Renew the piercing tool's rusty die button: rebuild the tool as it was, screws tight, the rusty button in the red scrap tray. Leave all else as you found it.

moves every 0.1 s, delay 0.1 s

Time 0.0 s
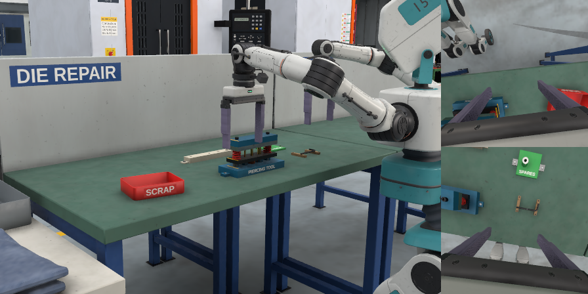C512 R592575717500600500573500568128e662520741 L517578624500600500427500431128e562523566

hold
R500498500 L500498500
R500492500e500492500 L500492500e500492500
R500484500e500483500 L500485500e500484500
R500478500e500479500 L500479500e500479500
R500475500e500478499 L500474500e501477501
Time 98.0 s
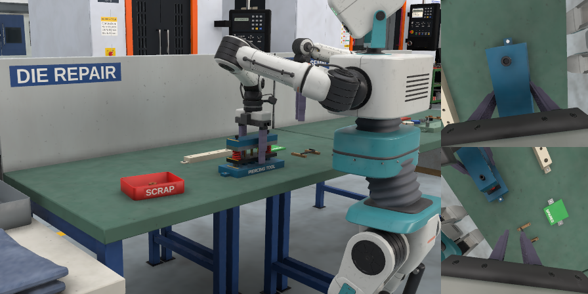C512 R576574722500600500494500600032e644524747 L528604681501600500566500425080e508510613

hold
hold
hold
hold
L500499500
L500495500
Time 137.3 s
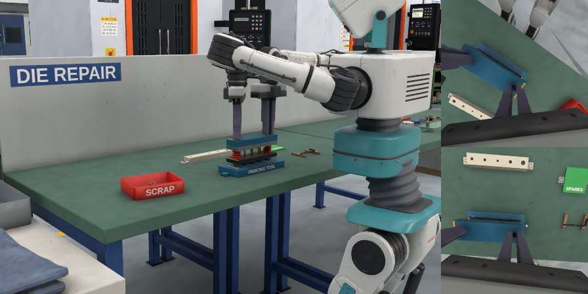C512 R543582693500600500586500551012e607523730 L514582668500600500477500403012e503508594

R500500500500556500500 L499500501501555500500
R500500500500556500500 L500500501501555500500e499504501
R500500500500555500500 L500500501501555501500
R500500500500555500500 L500500501501556501500
R500500500500556500500 L500500501500556500500
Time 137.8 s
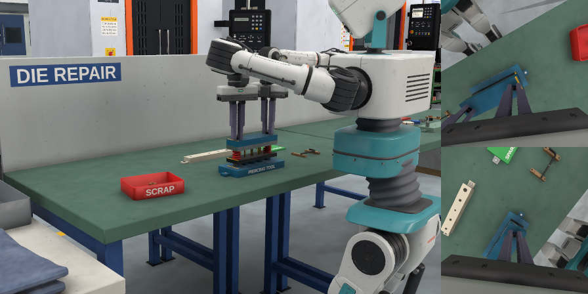C512 R542582693500600500586500449012e607522730 L514582668500600500404500472012e502511594

R500500500500556500500 L500500501500555500500e499504501
R500500500500555500500 L500500501500555500500
R500500500500555500500 L500500501500556500500
R500500500500556500500 L500500501501556500500e499505500
R501500500500556500500e501492499 L500500501501555500500
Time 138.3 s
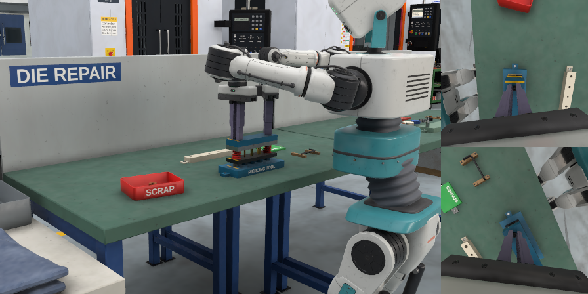C512 R542582693500600500497500400012e608520730 L514582668500600499430500571012e501515595

R501500500500556500500 L500500501500556500500
R500500500500556500500 L500500501500556500500e499505501
R500500500500556500500 L500500501501556500500
R500500500500557500500 L500500501501556500500e499503498
R500500501500557500500 L500500501500556500500
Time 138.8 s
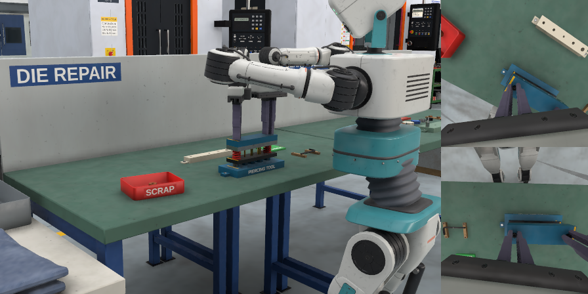C512 R543582693500600500412500453012e608516730 L514582668500600500527500596011e501518595

R500500501500556500500 L500500501500557500500
R500500500500556499500 L501500500500557500500e499504498
R500500500500553499511 L501500500501553500510
R500500500500535500500 L500500500500534500500
R500500500500515500500 L500500500500515500500
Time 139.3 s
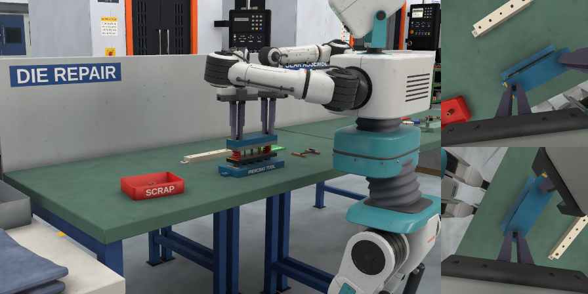C512 R542582693500600500413500549012e609513729 L514582668500600500596500529011e500520595

R500500500500505500500
R500500500
hold
hold
R500500500500478500500 L500500500500478500500
R500500500500456500500 L500500500500457500500e501495500
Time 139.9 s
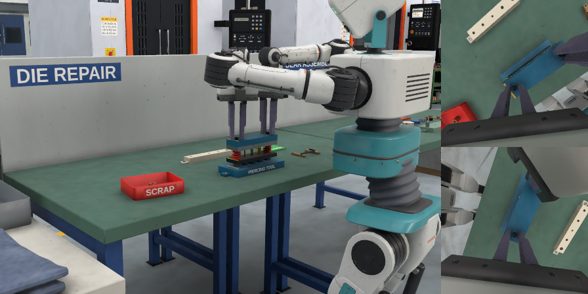C512 R543582693500600500417500556023e609512729 L514582668500600500598500522022e500520595

R500500500500450500500 L500500500500450500500
R500500500500453500500 L500499500500453500500
R500500500500471500500 L500500500500471500500
R500500500500490500500 L500500500500490500500
hold
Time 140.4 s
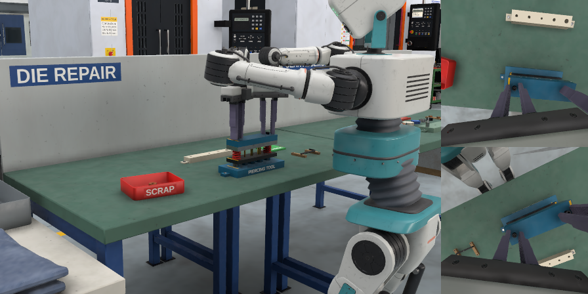C512 R543582693500600500402500482023e608515729 L514582668500600500555500583022e500519595

hold
R500494500500489500500 L500495500500499500500e501494500
R501487501500476500500 L500489499
R508484507500467500500 L496483496500498500500
R517487515500460500538 L490480490500498500533
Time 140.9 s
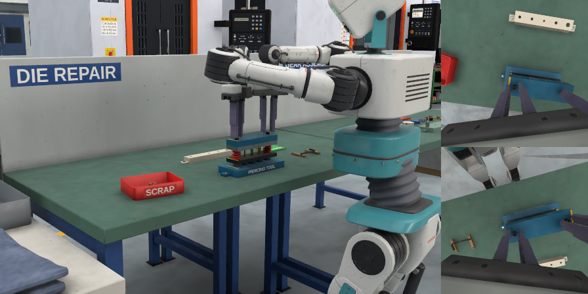C512 R543579693500600500407500463023e609515729 L514579668499600500553500585022e501517595

R528494525500457500500 L479483480500497500500
R537503533501456499500 L469487470500497500500
R540511536503456498500 L464489465500498500500e498500465
R541516536505456498500 L462490463500498500500e500500465
R541519536508456498500 L462490462499497500500e502499468
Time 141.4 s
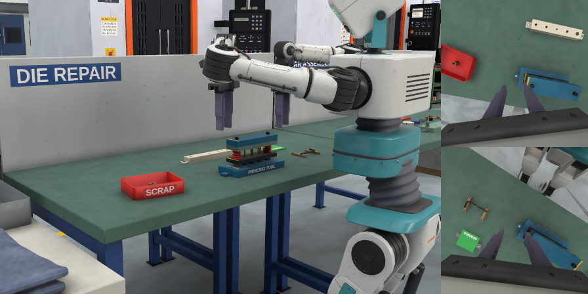C512 R559578708500600502462502407060e625517740 L501571656500600500549500587054e500516582

R540522536509456499500 L463490463499497500500
R539523536509456501500e556511512 L467491468500497500500
R537523535509458502500e563512508 L473493474500497500500
R534521532508464503500e564514502 L482495482499498501500
R529518527507472503500e559513497 L489498490499498501500
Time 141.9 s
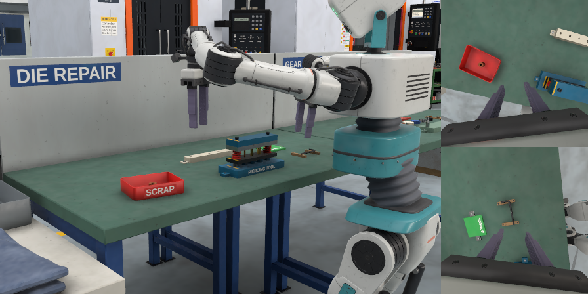C512 R579588726493599515536517408061e656524748 L483566639501600501544499590055e501516567

R521513520505485503500 L495499495
R513508512503495502500
R506503505
R502501502
hold
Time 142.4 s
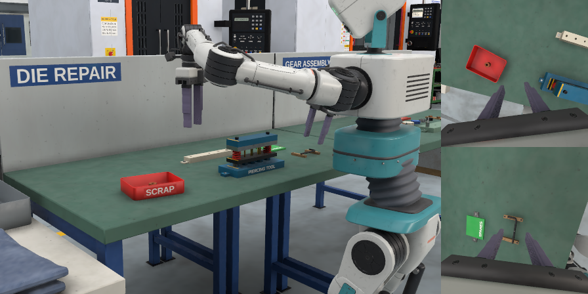C512 R591596737481596521564528428061e676529746 L479565634500600500542500591055e501516565

hold
hold
R499505501503501502460
R499510501506501505460
R500512501507500507460
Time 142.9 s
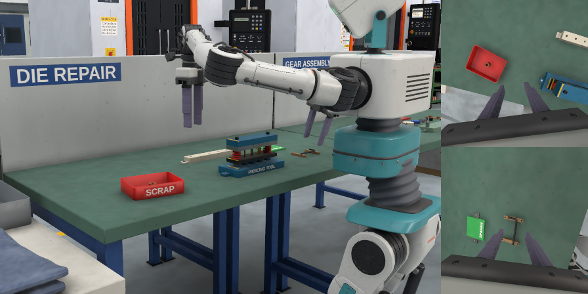C512 R591598737480595524563531429061e676529746 L479565634500600500542500591055e501516565

R499513501508500508500
R499514501508501507466
R498514501507500506500
R497513502504500504500
R497511504502500502500
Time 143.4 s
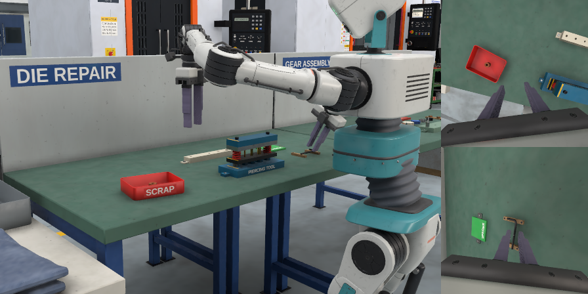C512 R591605738468587537557549434021e679534745 L479565634500600500542500591055e501516565

R497509504
R497507503
hold
hold
R500500500500500500496
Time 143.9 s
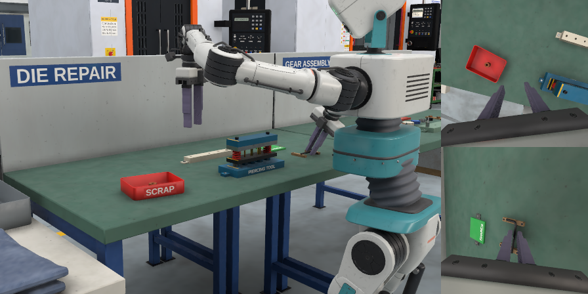C512 R589609739467587538557550435014e678536745 L479565635500600500542500591055e501516565

hold
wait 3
R500501500
R499502501
R499502501
R499502501
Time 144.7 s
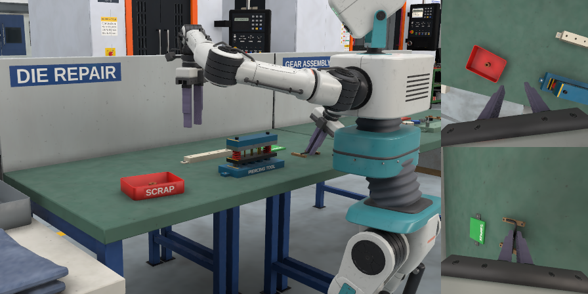C512 R589609740467587538557550435010e678536745 L479565634500600500542500591055e501516565

hold
R500501500
R500501500500500500490
hold
hold
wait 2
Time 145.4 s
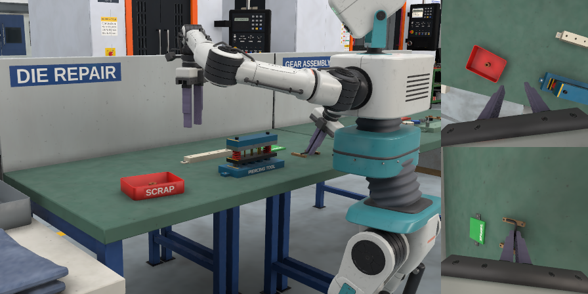C512 R589609740467587538557550435005e678536745 L479565634500600500542500591055e501516565

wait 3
R500495500
R500487500
R499479500499501500500
R499475499498502500500
R497477497494505501500e499488501
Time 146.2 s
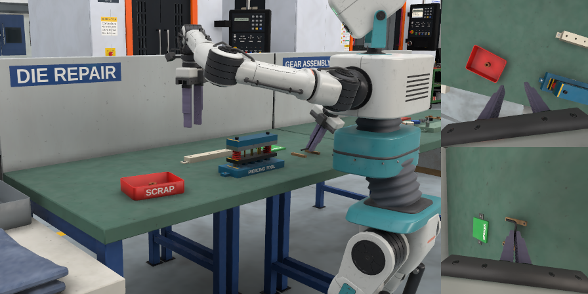C512 R589604740468587537556549434005e679534745 L479565634500600500542500591055e501516565

R494481495489508501500
R491484493486510501500
R491487492484511501500
R490488491482512501500
R489488491481513501500
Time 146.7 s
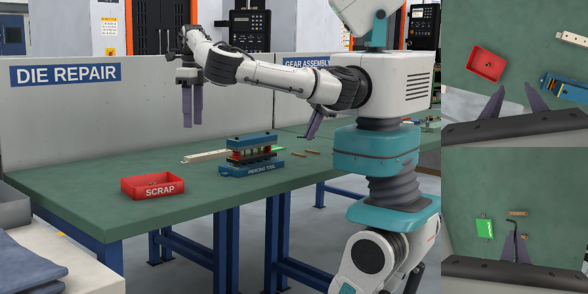C512 R586594737471593523544534417005e676530745 L479565635500600500542500591055e501516565

R488488490481514502500
R488488490481514502500
R489489490480513501500
R488489490480513501500
R488488491481514502500
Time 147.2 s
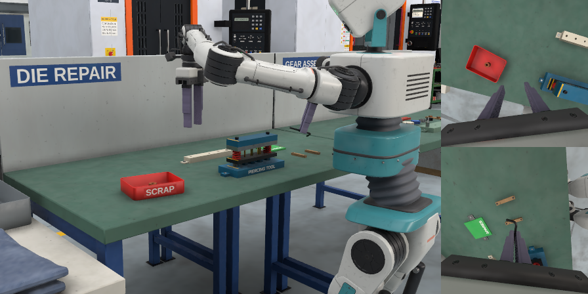C512 R579587731471595494519500402005e673529746 L479565634500600500542500591055e501516565

R488487491481514502500
R488486491481514501500
R487487491481513501500
R486487491481513502500
R487486491481514502500
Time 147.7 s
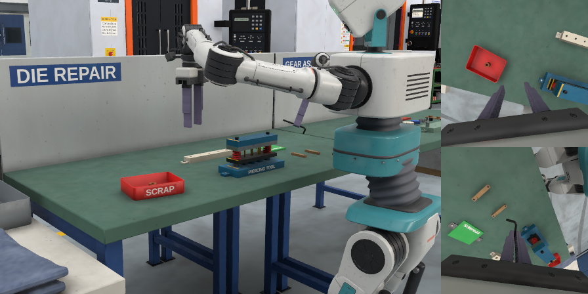C512 R572580726463587468494464407005e672530747 L479565634500600500542500591055e501516565

R487486492481514501500
R487485492481513501500e502501500 Le501500500
R487485492481513502500e504500499
R486485493481514502500e505503499
R487485493480514501500e504505499
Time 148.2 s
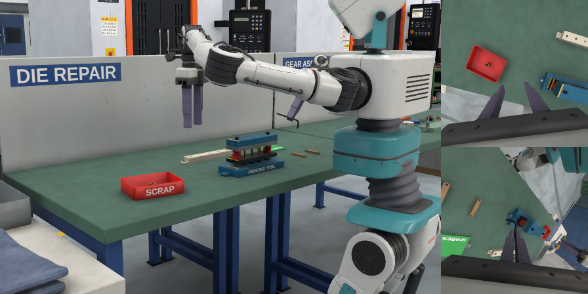C512 R564572721450571450473433431005e673532746 L479565634500600500542500591055e501516565

R487486493481513501500
R488487494484512501500
R490489495487510501500
R495494498492505501500
hold
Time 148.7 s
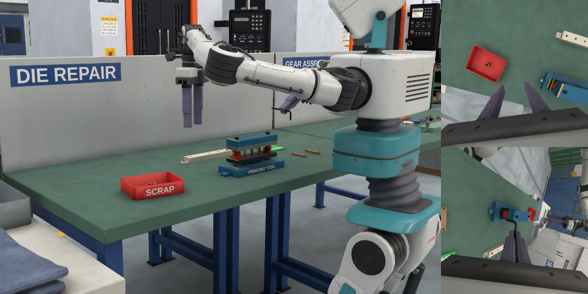C512 R558565718436552444462414465005e675534746 L479565634500600500542500591055e501516565

hold
hold
hold
R496500496500499500500
R491501491500497500500
R484502485500494500500
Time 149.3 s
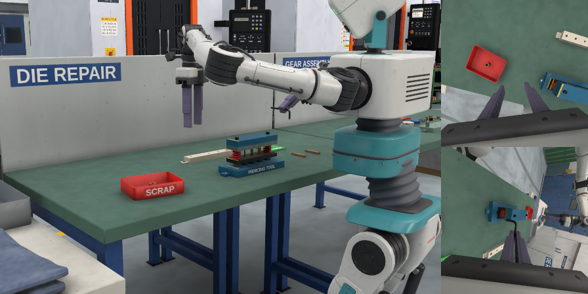C512 R557564717435550442463413467005e675534746 L479565635500600500542500591055e501516565

R477503479500491500500
R471504474500490500500
R468505471500489500500
R469505471500489500500
R473504474500490501500
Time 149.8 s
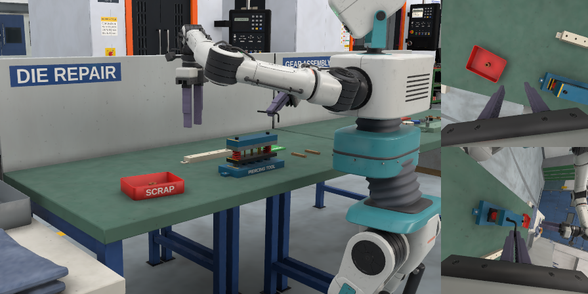C512 R543566705446550432469413461005e654537748 L479565635500600500542500591055e501516565

R481507482501493501500
R489510490500496500500
R495511496500498500500
R499510499
R500507500
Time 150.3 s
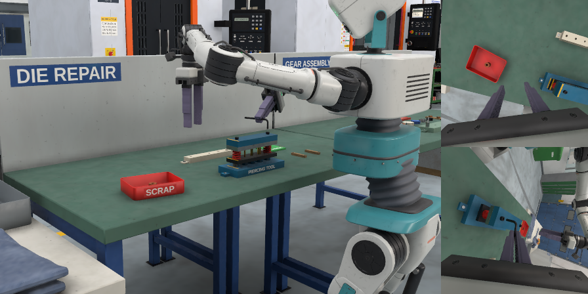C512 R534571697455550426474413457005e639539746 L479565635500600500542500591055e501516565

R500504500
R500504500
R500504500
hold
hold
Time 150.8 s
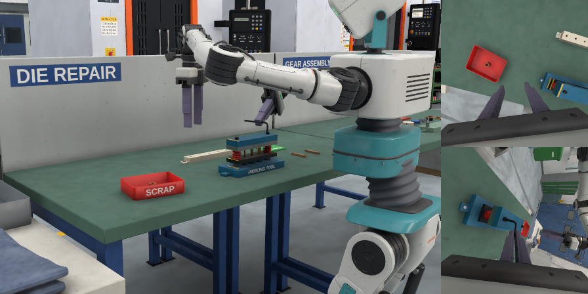C512 R534573697455550426474413458005e639541746 L479565634500600500542500591055e501516565

R500503501
hold
R499503501501501500500
R499503500501503500500
R500503500501504500500
R502503499501503500500
R504503500500502500500
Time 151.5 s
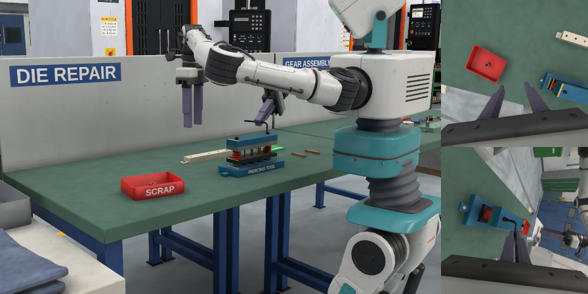C512 R534573697452550428473413459005e641540746 L479565634500600500542500591055e501516565

R504503502500503500500
R503503504501503499500
R501503505501503499500
R498503504501503500500
R497503502501503500500
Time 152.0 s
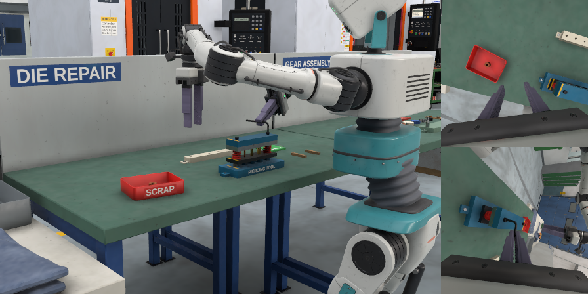C512 R535573698448549430470413461005e645540747 L479565634500600500542500591055e501516565

R497501501501503500500
R498500499500503501500
R499500499500504501500
R501500499500504500500
R502500500500504500500
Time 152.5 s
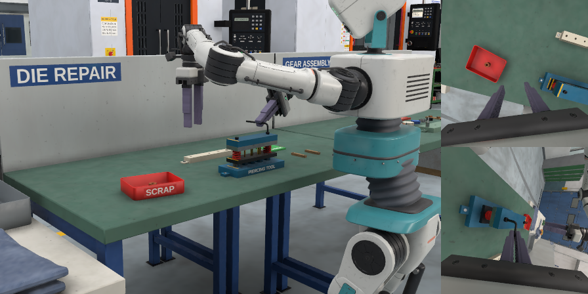C512 R534574698445550433468413462005e647540747 L479565635500600500542500591055e501516565

R502501501500503500500
R502501502500503500500
R501501503500503499500e504494501
R499501503500503499500
R498501503500504500500
